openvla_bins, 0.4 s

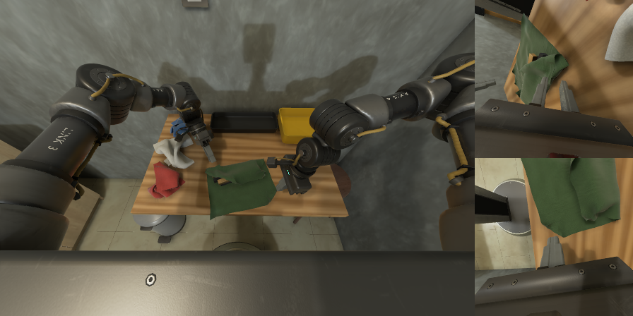R 147 101 553, -21 56 80, -15 -83 54, 0. L -107 4 680, 39 89 24, -38 -8 92, 24. Base. Head 0 55. Camera 602, 0 -57 -82

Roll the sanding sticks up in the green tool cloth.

128 128 128 128 128 128 1 130 133 128 128 128 128 56 128 128 128 128 128
